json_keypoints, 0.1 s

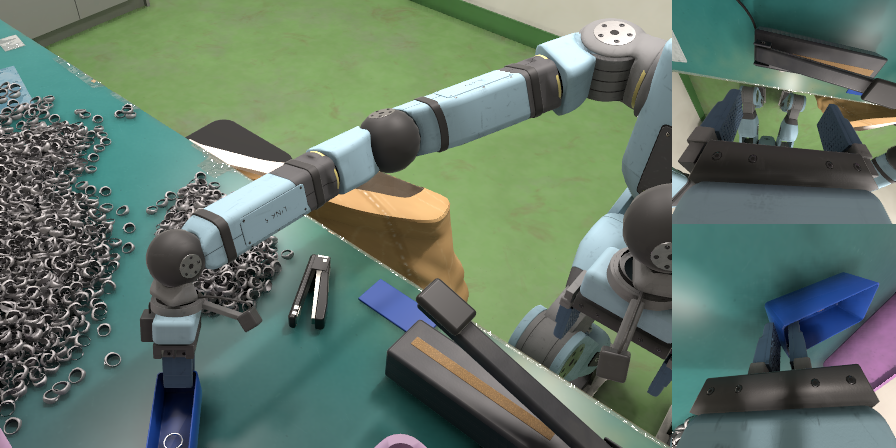R 887 -456 46, 36 26 -90, 61 67 43, 14. L 633 -2 272, 0 0 -100, 0 -100 0, 94. Camera 1135 64 851, -53 -48 -69, -67 74 0
{"right": {"points": [844.0, -487.1, 153.9, 876.4, -467.2, 38.8, 897.0, -444.6, 53.6]}, "left": {"points": [633.0, -2.0, 392.1, 633.0, -59.0, 272.1, 632.9, 55.0, 272.1]}}

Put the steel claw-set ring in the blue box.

{"right": {"points": [844.0, -487.2, 153.9, 877.3, -466.3, 39.5, 896.1, -445.7, 52.9]}, "left": {"points": [633.2, -1.8, 392.0, 633.2, -58.8, 272.0, 633.0, 55.2, 272.0]}}
